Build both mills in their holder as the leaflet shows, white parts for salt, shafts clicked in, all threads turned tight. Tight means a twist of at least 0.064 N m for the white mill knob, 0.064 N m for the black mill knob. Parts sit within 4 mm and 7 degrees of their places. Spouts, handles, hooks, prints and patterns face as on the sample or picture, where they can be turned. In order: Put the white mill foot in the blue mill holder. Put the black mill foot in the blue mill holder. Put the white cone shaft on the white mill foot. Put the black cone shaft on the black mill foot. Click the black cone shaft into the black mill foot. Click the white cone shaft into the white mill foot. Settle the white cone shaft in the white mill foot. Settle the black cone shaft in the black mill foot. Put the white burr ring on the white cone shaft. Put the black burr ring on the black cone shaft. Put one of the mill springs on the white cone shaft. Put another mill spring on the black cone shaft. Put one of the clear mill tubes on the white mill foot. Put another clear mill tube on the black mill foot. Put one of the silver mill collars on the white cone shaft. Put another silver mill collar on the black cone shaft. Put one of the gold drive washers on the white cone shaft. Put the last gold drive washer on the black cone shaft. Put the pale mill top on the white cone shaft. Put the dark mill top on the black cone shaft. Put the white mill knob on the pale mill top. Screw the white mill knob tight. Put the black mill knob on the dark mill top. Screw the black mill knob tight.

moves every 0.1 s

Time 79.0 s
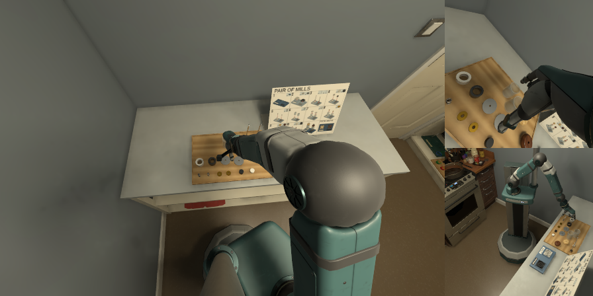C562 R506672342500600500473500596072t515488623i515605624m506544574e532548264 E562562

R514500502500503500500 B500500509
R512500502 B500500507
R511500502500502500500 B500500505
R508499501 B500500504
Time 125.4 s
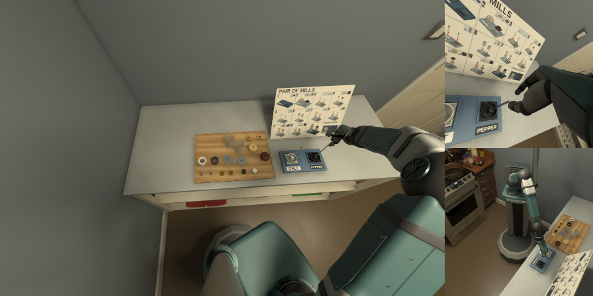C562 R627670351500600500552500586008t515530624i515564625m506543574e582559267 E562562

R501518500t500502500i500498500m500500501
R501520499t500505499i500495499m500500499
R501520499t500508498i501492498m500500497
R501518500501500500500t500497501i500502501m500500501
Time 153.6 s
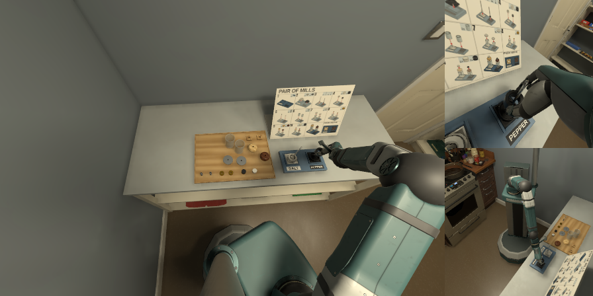C562 R628696351481594528584501555025t514518625i515573625m507545563e589575275 E562562

R500528500
R500521500
R501514499
R501509499t502511498
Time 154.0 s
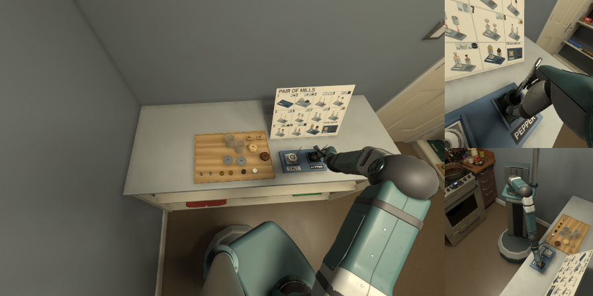C562 R628705351481594528584500555025t514518625i515573625m507545563e591583277 E562562

R500505500
hold
hold
hold
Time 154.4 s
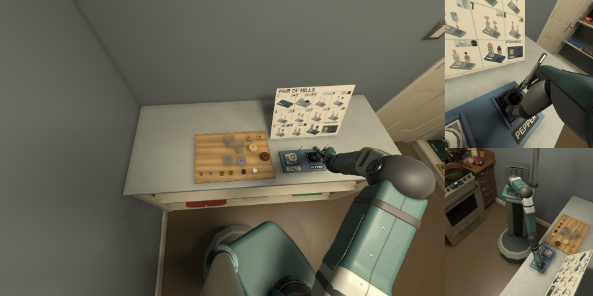C562 R628707351481594528584500555025t515519624i515573625m507545563e591584278 E562562

hold
R500500500t501508499i501492499
Rt500503500i500497500
Rt500499500i500501500
Rt500497500i500503500
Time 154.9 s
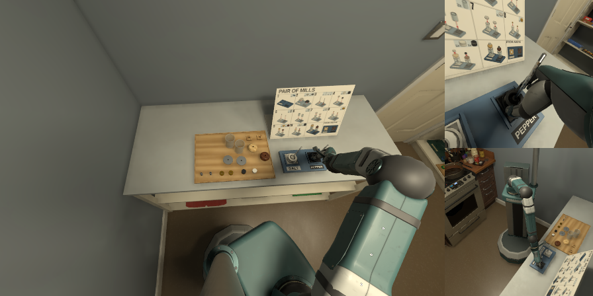C562 R628707350481594528584500555027t515517625i515574626m507545563e591584278 E562562

Rt500495500i500505500
Rt500493500i500508500m500499505
Rt500496500i500506500m500498507
Ri500503500m500498508
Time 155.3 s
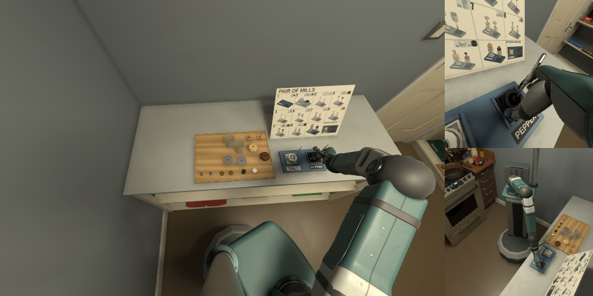C562 R628707351481594528584500555036t515512625i515582626m507543568e591584278 E562562

R500499500m499500506
R500493500m499501505
R500485500
R500474499t500501500
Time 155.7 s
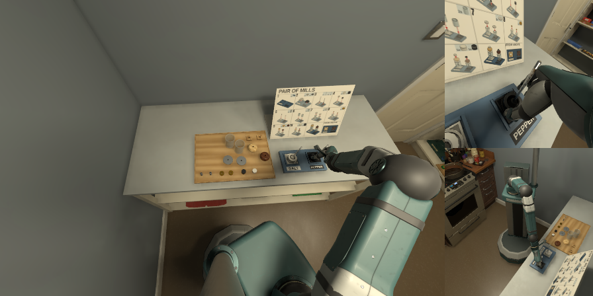C562 R628703350481594528584500555036t515512624i515582626m506543574e590581277 E562562

R500464499
R500459500
R500459500
R500459500
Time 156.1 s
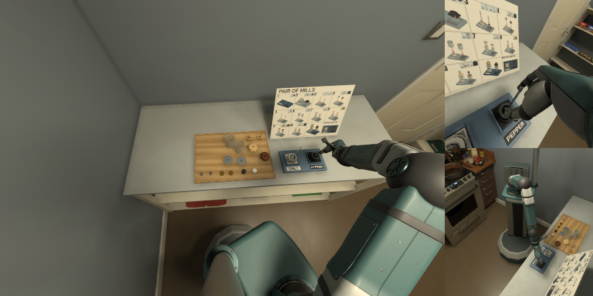C562 R628686350481594528584500555035t515512625i515582626m506544574e587569272 E562562

R498460500
R488464499500499500500
R476470497500497500500
R462482494500495500500
